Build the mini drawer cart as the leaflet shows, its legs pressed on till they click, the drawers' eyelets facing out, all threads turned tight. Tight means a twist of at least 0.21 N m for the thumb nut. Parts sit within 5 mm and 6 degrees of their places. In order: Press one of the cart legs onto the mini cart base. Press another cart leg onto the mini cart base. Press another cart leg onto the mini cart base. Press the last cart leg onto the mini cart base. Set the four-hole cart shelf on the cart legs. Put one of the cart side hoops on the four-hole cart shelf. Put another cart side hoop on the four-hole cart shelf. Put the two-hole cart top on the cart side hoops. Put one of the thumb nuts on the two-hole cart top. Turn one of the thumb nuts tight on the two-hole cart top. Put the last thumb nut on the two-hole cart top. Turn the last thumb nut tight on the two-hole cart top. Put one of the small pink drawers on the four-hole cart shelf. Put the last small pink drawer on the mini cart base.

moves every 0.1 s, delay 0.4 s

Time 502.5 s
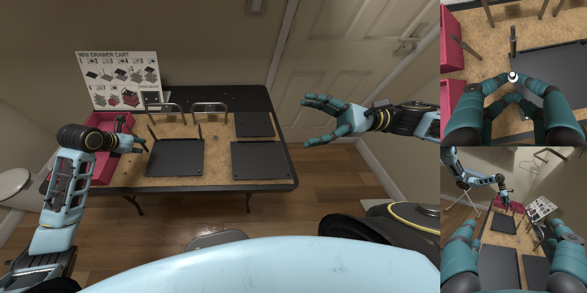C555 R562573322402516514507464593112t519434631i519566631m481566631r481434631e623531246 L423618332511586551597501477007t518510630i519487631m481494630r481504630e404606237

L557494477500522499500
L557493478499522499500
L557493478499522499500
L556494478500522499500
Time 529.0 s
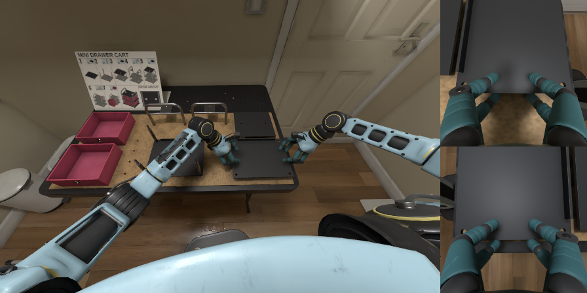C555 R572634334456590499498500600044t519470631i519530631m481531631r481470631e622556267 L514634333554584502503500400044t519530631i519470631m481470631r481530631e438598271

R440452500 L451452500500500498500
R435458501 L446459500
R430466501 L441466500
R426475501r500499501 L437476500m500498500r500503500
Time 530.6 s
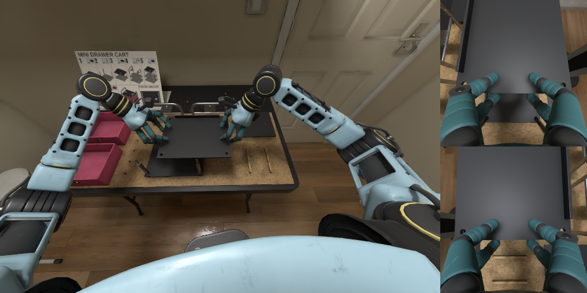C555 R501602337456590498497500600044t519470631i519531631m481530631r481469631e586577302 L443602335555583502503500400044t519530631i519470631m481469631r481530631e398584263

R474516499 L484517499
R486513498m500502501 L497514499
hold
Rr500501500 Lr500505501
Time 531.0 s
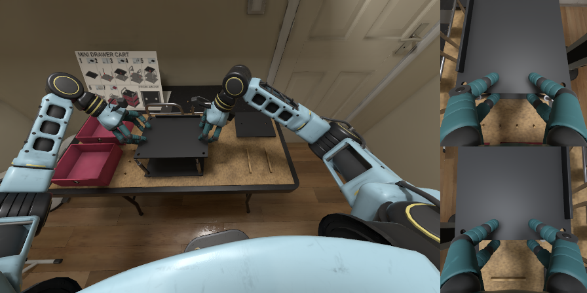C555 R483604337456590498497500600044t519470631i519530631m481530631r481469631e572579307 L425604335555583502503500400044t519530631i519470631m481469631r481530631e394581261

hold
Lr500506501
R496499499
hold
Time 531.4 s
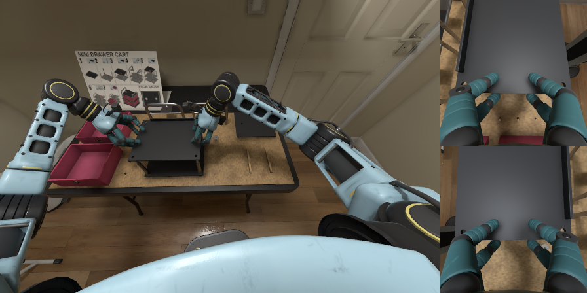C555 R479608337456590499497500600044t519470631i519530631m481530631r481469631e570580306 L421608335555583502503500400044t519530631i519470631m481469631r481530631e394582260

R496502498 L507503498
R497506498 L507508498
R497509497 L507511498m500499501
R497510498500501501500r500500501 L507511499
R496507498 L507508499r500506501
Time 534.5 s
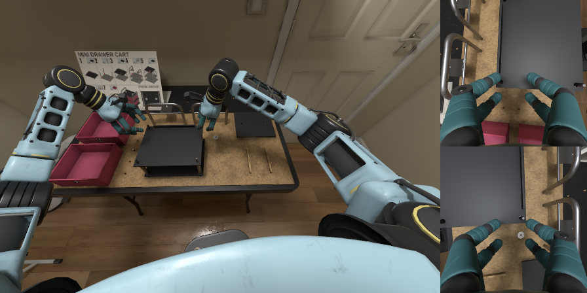C555 R484603356471594520501480598039t519472631i519527631m481528631r481473631e565571311 L422604351540590518506517402039t519528631i519473631m481472631r481528631e399577268

R503501543517503488500 L516501547517495518500
R503501533513503491500 L515501544516495517500
R502500520509502494500 L513500536514496515500
L510500528511497511500
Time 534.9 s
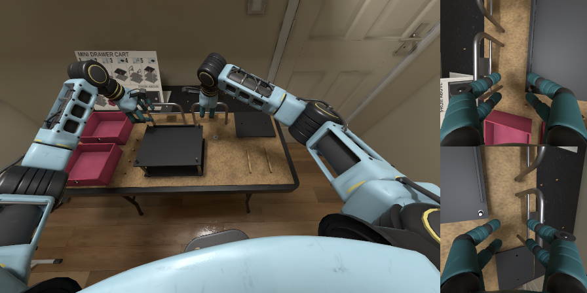C555 R486604374488591540500460591039t519472631i519528631m481528631r481472631e556566313 L426604366521591535507534406039t519528631i519473631m481472631r481528631e405575275

L506500516507498507500
L503500508
hold
hold
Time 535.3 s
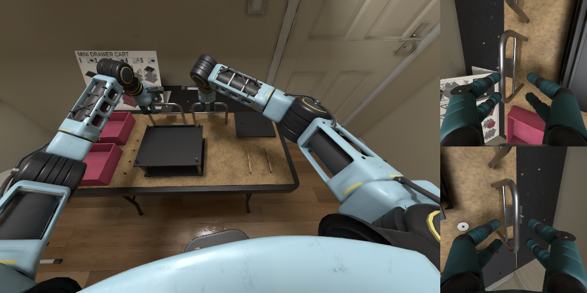C555 R487604385498586552498448586039t519472631i519528631m481528631r481472631e550564313 L430604380503587549504549413039t519528631i519472631m481472631r481528631e413573280

hold
L501499498501500500500
hold
R501499499
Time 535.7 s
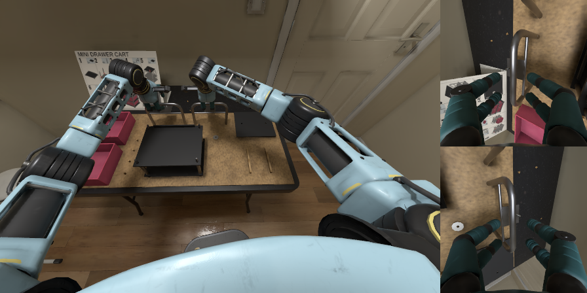C555 R487604385499585553498447585039t519472631i519528631m481528631r481472631e550564313 L431605384499585553503553415039t519528631i519472631m481472631r481528631e414572281

hold
hold
hold
hold
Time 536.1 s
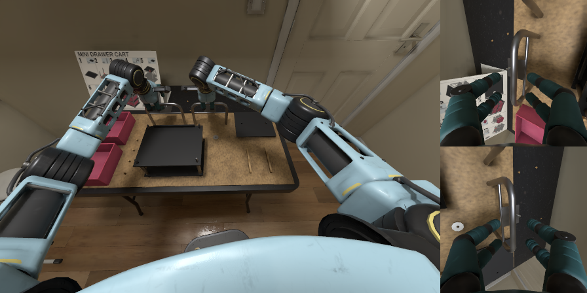C555 R487604385499585553498447585039t519472631i519528631m481528631r481472631e550564313 L431604384499585553503553415039t519528631i519472631m481472631r481528631e414573281

R502499499
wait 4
R500508503 L502508504
R500517508 L502516508500500501500
R500522511 L502521512
R500522511 L501520512
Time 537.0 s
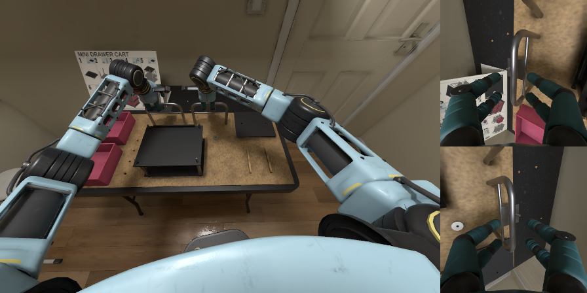C555 R487604385499585553498447585039t519472631i519528631m481528631r481472631e551564313 L431604384499585553503553415039t519528631i519472631m481472631r481528631e414573281

R501515507 L501514508
hold
hold
L500500498500500500500
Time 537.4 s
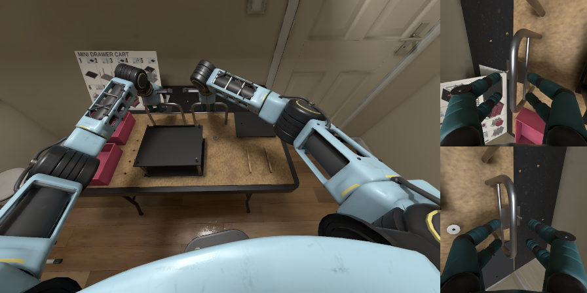C555 R487610389499585553498447585039t519472631i519528631m481528631r481472631e548566312 L431610387498585553502553415039t519528631i519472631m481472631r481528631e418573282

hold
hold
Rt500505500i500495500m500495500r500505500 Lt500496500i500504500m500505500r500495500
hold
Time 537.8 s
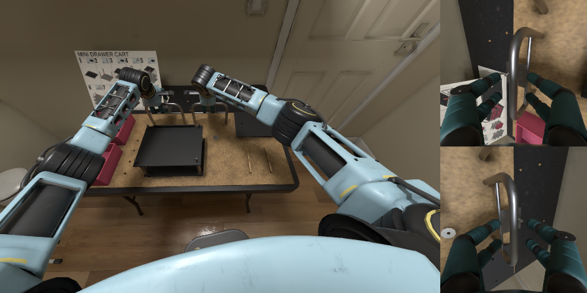C555 R487612390499585553498447585039t519472631i519528631m481528631r481472631e547566312 L431612388498585553502553415039t519528631i519472631m481472631r481528631e419572283

Rt500505500i500495500m500495500 Lt500496500m500505500
Rt500506500i500494500m500495500r500504500 Lt500496500i500504500m500505500r500496500
Rt500506500i500495500m500495500r500504500 Lt500496500i500504500m500505500r500496500
Rt500506500i500494500m500495500r500504500 L501499499t500496500m500505500r500496500
Rt500506500i500494500m500495500r500504500 Lt500496500i500504500m500505500r500496500
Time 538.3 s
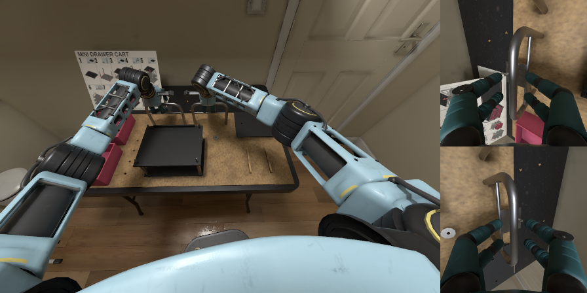C555 R487612390499585553498447585030t519477631i519523631m481524631r481476631e547566312 L431612388498585553502553415032t519524631i519476631m481476631r481524631e419572283

Rt500506500i500495500m500495500r500504500 Lt500496500i500504500m500505500r500496500
Rt500506500i500494500m500495500r500504500 Lt500496500m500505500r500496500
Rt500506500i500494500m500495500r500504500 Lt500496500i500504500m500505500r500496500
Rt500501500i500499500m500495500r500504501 Lt500496500i500504500m500505500r500496500
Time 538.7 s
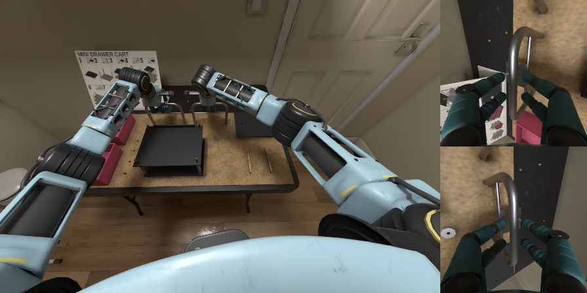C555 R487612390499585553498447585017t519484631i519517631m481519631r481481631e547566312 L431612388498585553502553415024t519520631i519480631m481481631r481520631e420572283

Rt500500499m500500499r500504500 Lt500496500m500505500r500496500
Rm500500499r500505500 Lt500496500i500504500m500501500r500496500
Rr500505500 Lt500501500i500504500r500501500
Rt500505498i500493497m500494498r500505498 Lm500500499
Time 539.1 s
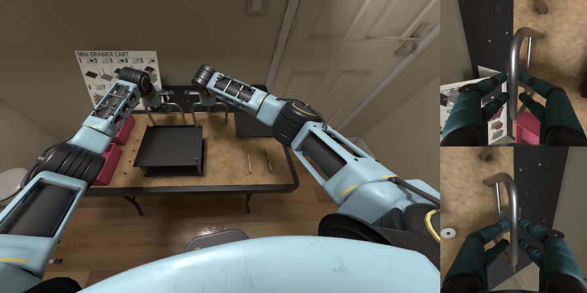C555 R487612390499585553498447585010t519488632i519514632m481515632r481485631e547566312 L431612388498585553502553415015t519515631i519484631m481487631r481516631e420572283

Rt500512495i500481492m500482493r500514493 Lt500496498i500505498m500509497r500494498
Rt500518492i500472486m500472487r500524487 Lt500487495i500514494m500519492r500482493
Rt500519491i500471484m500471485r500527485 Lt500481491i500524486m500527485r500472486
R500498499m500473485 L500498498t500481491i500526485m500528484r500472485
R501493499r500526485 L500493498
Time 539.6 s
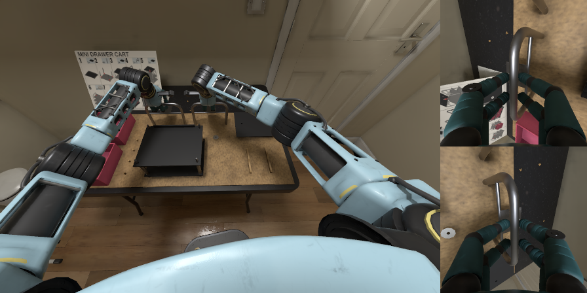C555 R487612390499585553498447585010t519488631i519514631m481515631r481488631e547566312 L431612388498585553502553415012t519515631i519487631m481487631r481515631e420572283

R501486498 L501486498i500525486
R501477498e501488502 L501477498
R501468498 L501468498
R501455499 L501455498
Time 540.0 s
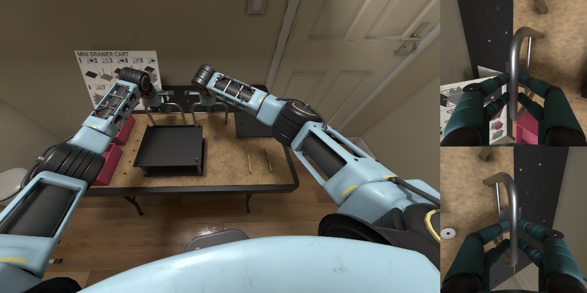C555 R487612390499585553498447585007t519489631i519512631m481512631r481489631e547566311 L431612388498585553502553415007t519512630i519489630m481489631r481512630e420572283

R501445498 L501444498e500472508
R500437498 L501437498
R500434497500499500500 L500434497
R500437493500495500500 L500437493500504500500
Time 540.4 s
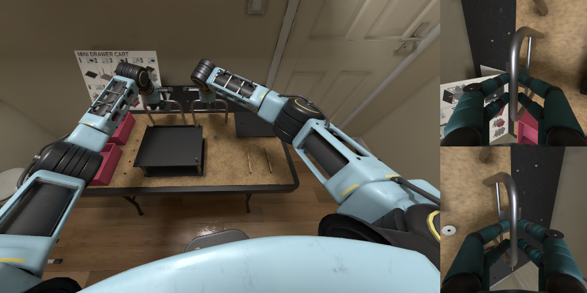C555 R487605389499585553498447585007t519489631i519512631m481512631r481489631e548562312 L431606388498585553502553415007t519512630i519489630m481489631r481512630e419569284

R500444489500491500500 L499444488500508500500
R499460483500487500500 L498460482500513500500
R498476479500483500500 L496476478500517500500
R498489476500481500500e523502502 L495488476500520500500
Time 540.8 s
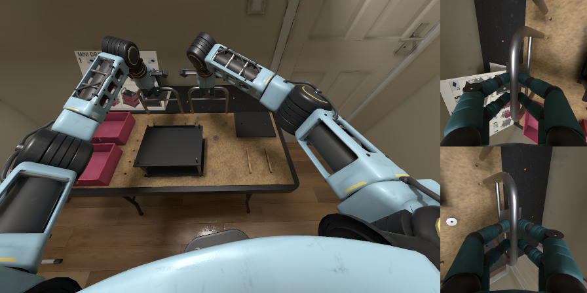C555 R487587389498585553498447585007t519489631i519512631m481512631r481489631e547554313 L431587388498585553502553415007t519512630i519489630m481489631r481512630e419560286

R498495475500480500500 L495495475500521500500
R498497475500479500500 L495497474500521500500
R498498474500479500500 L495498474500521500500
R498498474500479500500 L495498474500521500500
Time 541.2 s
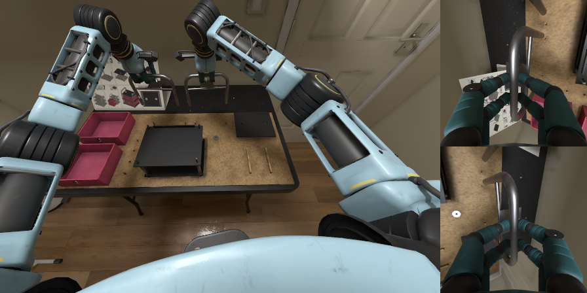C555 R486574385491585552485447583007t519489631i519512631m481512631r481489631e552551314 L430575383506585553491553416007t519512630i519489630m481489631r481512630e413558284

R498498474499479500500 L496498474499522500500
R498498474499479500500 L496498474499522500500
R498498475499479500500 L496498474499521500500
R498498475500479500500 L495498474500521500500e486501490
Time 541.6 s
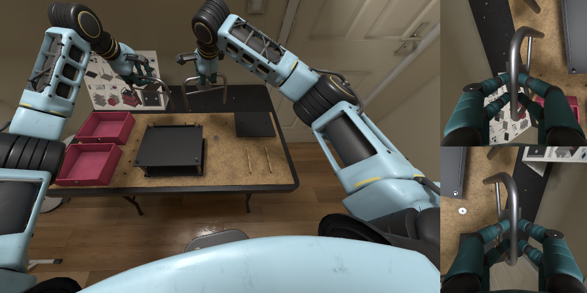C555 R485573377480584550467446578007t519489631i519512631m481512631r481489631e560553314 L429573376517585550472553420007t519512630i519489630m481489631r481512630e406562280

R498498475500478500500 L496498474500521500500
R498498475500479500500 L495498474500521500500
R497498475499479500500 L496498474499522500500
R497499475499479500500 L496498475499522500500
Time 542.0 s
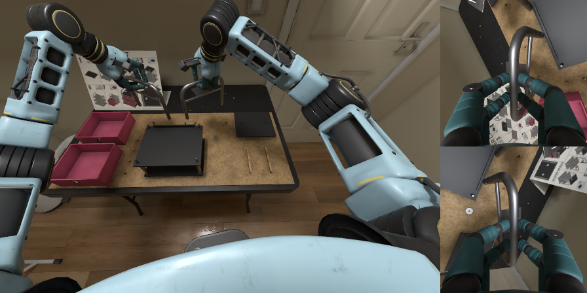C555 R484572369469585543450447569007t519489631i519512631m481512631r481489631e565555314 L428572368528585545454553429007t519512630i519489630m481489631r481512630e402563276

R497498475499479500500 L496498475499522500500
R498498475500479500500r500527484 L496498475500521500500t500484493
R498497475500479500500 L496498475500521500500
R498497475500479500500 L496498475500521500500
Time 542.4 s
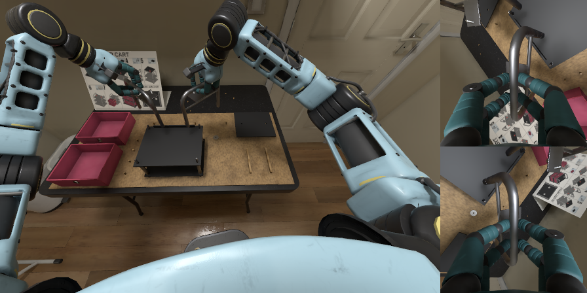C555 R483572362460585536436447556007t519489631i519512631m481512631r481489631e569557313 L427572360537585537439553441007t519512630i519489630m481489631r481512630e398564273

R497498475500479500500 L496498475499521500500
R497498476499479500500 L496498475499522500500e494495495
R497497476499479500500 L496498475499521500500e492492494
R498497475500479500500 L496498475500521500500e490489494
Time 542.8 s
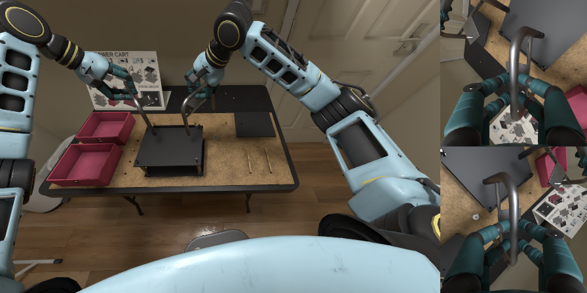C555 R482572354453585526425447540007t519489631i519512631m481512631r481489631e571559313 L425572353545585528427553456007t519512630i519489630m481489631r481512630e396564271

R497497475500479500500 L497498474500521500500e489488492
R498499476500479500500 L497499475500521500500e490489492
R498502477500480500500e499502500 L497502476499520500500e491489492
R498510482500484500500 L497510482499516500500e492492492
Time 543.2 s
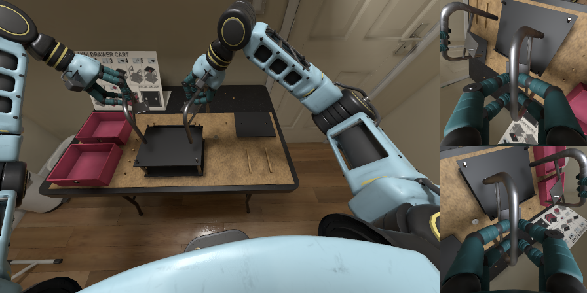C555 R480571346449585514418447522007t519489631i519512631m481512631r481489631e571560312 L424571345550585517419552474007t519512630i519489630m481489631r481512630e393563269

R499516488500490500500 L498516488e492496491
R500515493 L499515493500505500500e494498493
R501510496499498500500
hold
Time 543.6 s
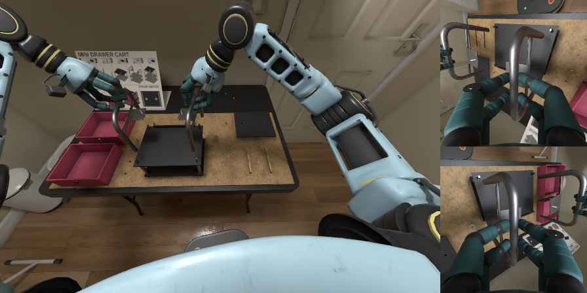C555 R479571339447585503415447503007t519489631i519512631m481512631r481489631e572560312 L423571337552585506415552492007t519512630i519489630m481489631r481512630e390560266

hold
hold
hold
R501502500 L502503498500501500500
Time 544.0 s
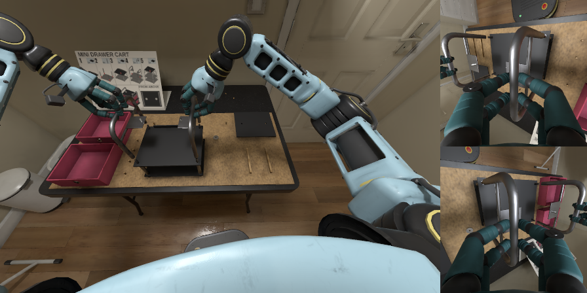C555 R479576337447585499415447498007t519489631i519512631m481512631r481489631e572563312 L423576335552585502415552497007t519512630i519489630m481489631r481512630e388559264

R501504500501500501500 L503506498
R501507500 L503509498
R501508500 L502509498
R501508499 L501509498501500500500i500524487r500473484
R500507499 L500508499
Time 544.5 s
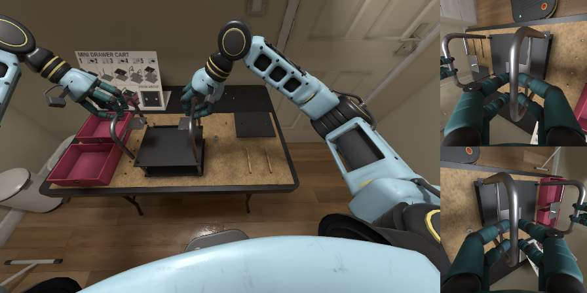C555 R479577337447585499415447498007t519489631i519512631m481512631r481489631e572563312 L423577335552585502415552498007t519512630i519489630m481489631r481512630e388560264

hold
R501502499 L501502499
hold
hold
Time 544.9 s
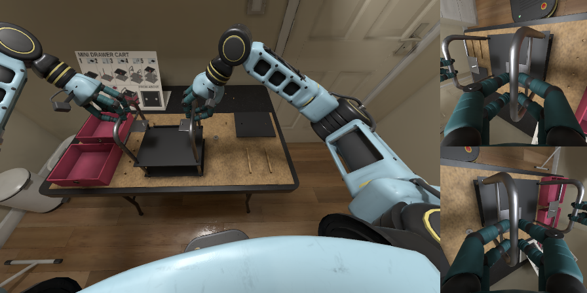C555 R479580337447585499416447497007t519489631i519512631m481512631r481489631e573565311 L423580335552585502415553499007t519512630i519489630m481489631r481512630e387561263

hold
hold
R501504499 L501504499
R501509499 L501508498
R501512499 L501511498
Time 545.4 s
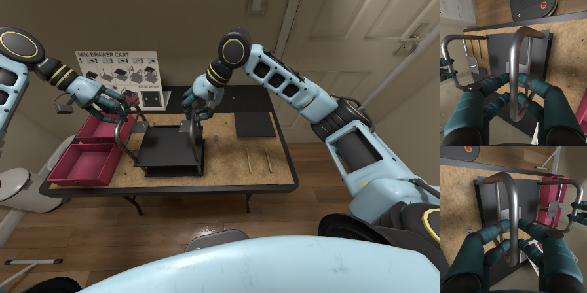C555 R479580337447585499416447497007t519489631i519512631m481512631r481489631e573565311 L423581335552585502415553499007t519512630i519489630m481489631r481512630e387562262

R501511499 L501511498
R501508499 L501508499
Rt500517492r500527483
hold
hold
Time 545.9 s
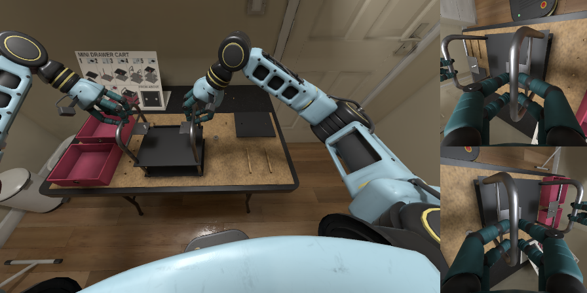C555 R479583337447584499416447497007t519489631i519512631m481512631r481489631e574567311 L423584335552585502415553499007t519512630i519489630m481489631r481512630e387563262

hold
R501499499t500509496i500485493m500486494r500515493 L500501499t500492497i500513494m500515493r500486493
Rt500499500i500499500m500499500r500500501 L500500499t500501500i500501500m500501500r500501500
R502498499t500498500i500502500m500502500r500498500 Lt500502500i500498500m500498500r500502500
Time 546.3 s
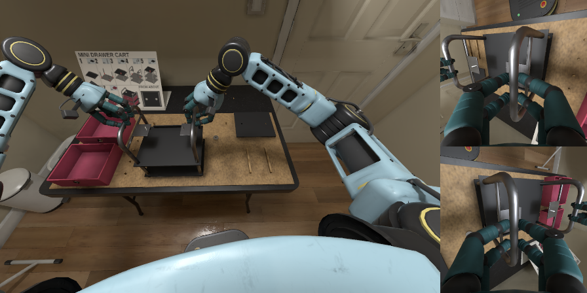C555 R479585337446584499416446497007t519489631i519513631m481513631r481489630e574567311 L423585335553585502415553499007t519512630i519488630m481489631r481512630e387563262

Rt500496500i500504500m500504500r500496500 L500500499t500504500i500496500m500496500r500504500
Rt500490500i500510500m500510500r500490500 Lt500511500i500489500m500488500r500510500
Rt500484500i500515500m500516500r500484500 Lt500515500i500484500m500483499r500514500
Rt500488500i500512500m500512500r500487500 Lt500512501i500488501m500487500
Ri500507500m500506500r500492500 Lm500493500
Lr500503500
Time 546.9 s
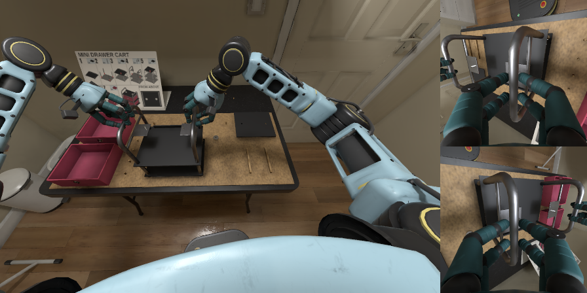C555 R479584337447585499416447497017t519484631i519517631m481517631r481484631e574567310 L423585335553585502415553499016t519516630i519484630m481484631r481516630e387563262

L501499499
hold
R502498499 L500497499
R507489499 L495488499
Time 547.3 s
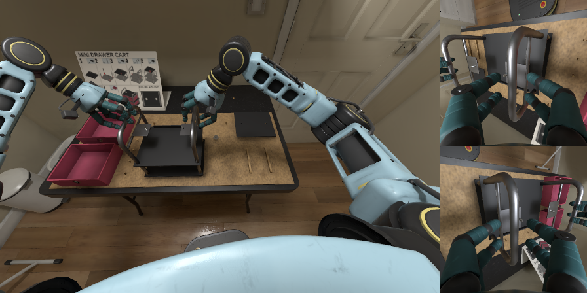C555 R479584337447584499416447497040t519472631i519528632m481528631r481472631e574567311 L423585335552585502415553499040t519528631i519472631m481472631r481528630e387563262

R513480500 L489476498
R517474500 L485462498
R517474499 L486453498e502474509
R512482499 L490454499e503473508
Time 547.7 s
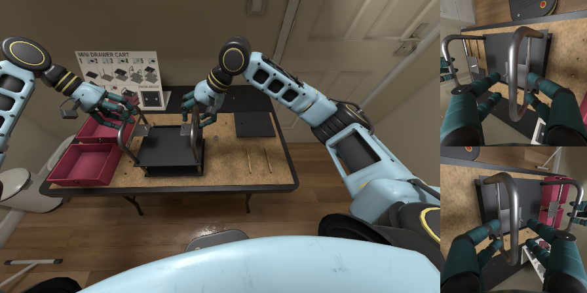C555 R479584337447584499416447497040t519472631i519528632m481528631r481472631e574567310 L422584335553585502415553499040t519528631i519472631m481472631r481528630e387563262

R507490499 L495462499e503475508
L498476499
hold
hold
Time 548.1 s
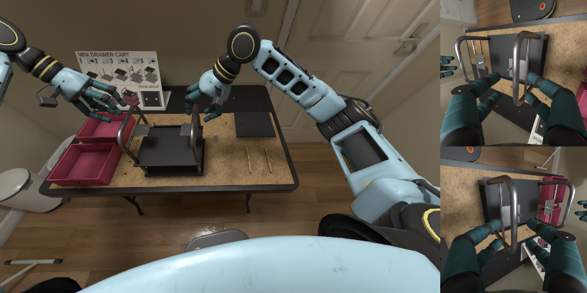C555 R484576337446584499416446497040t519472631i519528632m481528631r481472631e577564311 L418572335553585502415553499040t519528631i519472631m481472631r481528630e387556264

hold
hold
hold
B501500494
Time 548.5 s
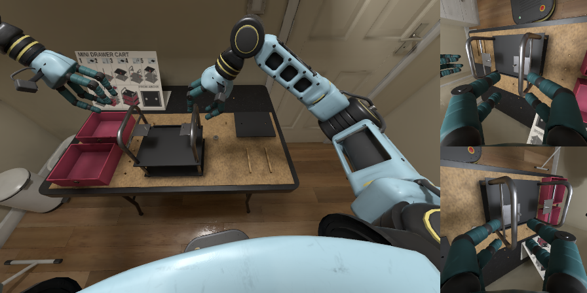C555 R485575337446584499416446497040t519472631i519528632m481528631r481472631e577563311 L417566335552585502415553499040t519528631i519472631m481472631r481528630e388552265

L501499499 B504499482
B507499469
B510499457
B512498446
B514497437
B515497430
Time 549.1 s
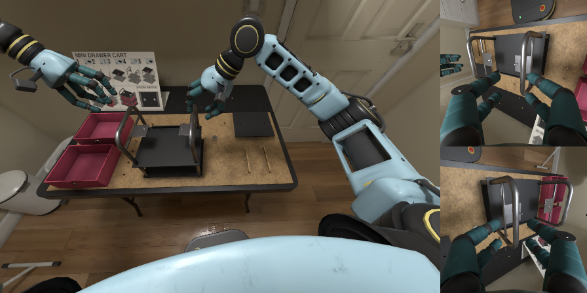C555 R485575338447585499415447497040t519472631i519528632m481528631r481472631e578563311 L417566335553585502415553499040t519528631i519472631m481472631r481528630e389553267

B517497424
B517497421
B518496420
B517496422
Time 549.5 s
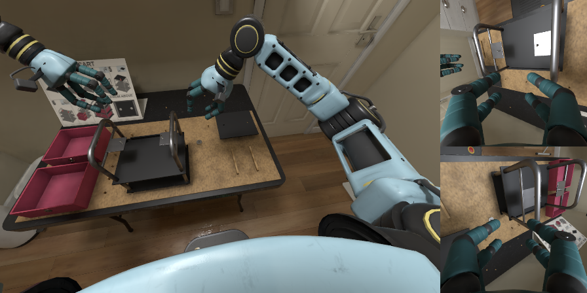C555 R485575338447585499415447497040t519472631i519528632m481528631r481472631e579563309 L417566335553585502415553499040t519528631i519472631m481472631r481528630e389552269

B517497425
B515497431
B513497438
B511498448
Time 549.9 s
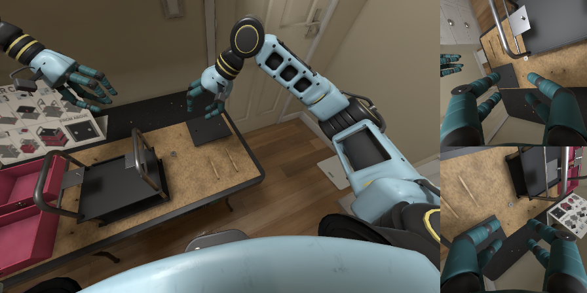C555 R485575337447585499416447497040t519472631i519528632m481528631r481472631e580563309 L417566335553585502415553499040t519528631i519472631m481472631r481528630e389552269

B509499459
B507499472
B504499485
hold
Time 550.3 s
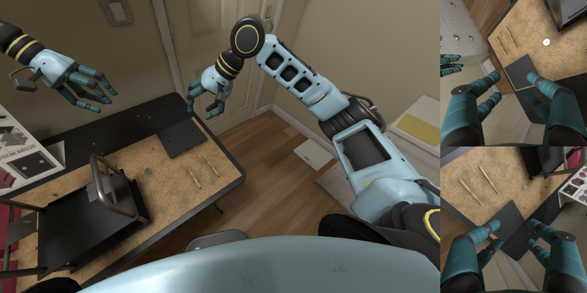C555 R485575337446584499416446497040t519472631i519528632m481528631r481472631e578563309 L417566335552585502415552499040t519528631i519472631m481472631r481528630e388552267

hold
hold
hold
hold
